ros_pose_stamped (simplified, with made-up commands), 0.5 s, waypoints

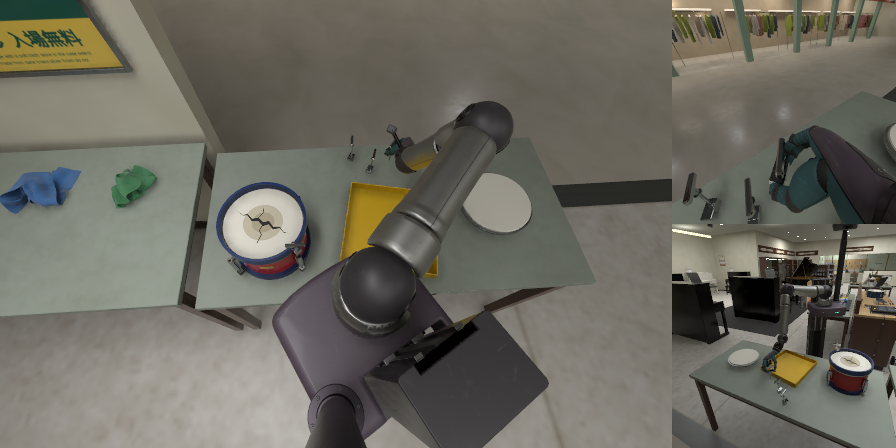R 508 -463 150, 61 10 -79, 14 -99 -2, 31, tips 15 24 124, 23 69 125, 7 70 125, -10 43 56, -22 42 51. Base. Head -33 63. Camera -5 117 1020, 37 -24 -90, -54 -84 0
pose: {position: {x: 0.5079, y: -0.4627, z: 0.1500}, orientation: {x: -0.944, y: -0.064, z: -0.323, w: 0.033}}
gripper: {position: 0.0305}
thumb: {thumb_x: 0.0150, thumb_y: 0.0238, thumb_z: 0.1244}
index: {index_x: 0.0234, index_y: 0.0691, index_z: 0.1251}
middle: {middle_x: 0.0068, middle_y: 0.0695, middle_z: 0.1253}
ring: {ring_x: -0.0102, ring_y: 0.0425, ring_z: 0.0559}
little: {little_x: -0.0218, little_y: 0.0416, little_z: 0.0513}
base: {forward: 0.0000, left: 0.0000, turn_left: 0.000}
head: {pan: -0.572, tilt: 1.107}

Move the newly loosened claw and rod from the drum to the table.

pose: {position: {x: 0.4992, y: -0.5014, z: 0.0489}, orientation: {x: -0.946, y: -0.010, z: -0.324, w: 0.016}}
gripper: {position: 0.0160}
thumb: {thumb_x: 0.0161, thumb_y: 0.0411, thumb_z: 0.1204}
index: {index_x: 0.0226, index_y: 0.0619, index_z: 0.1235}
middle: {middle_x: 0.0061, middle_y: 0.0611, middle_z: 0.1225}
ring: {ring_x: -0.0097, ring_y: 0.0413, ring_z: 0.0566}
little: {little_x: -0.0211, little_y: 0.0407, little_z: 0.0521}
head: {pan: -0.566, tilt: 1.106}
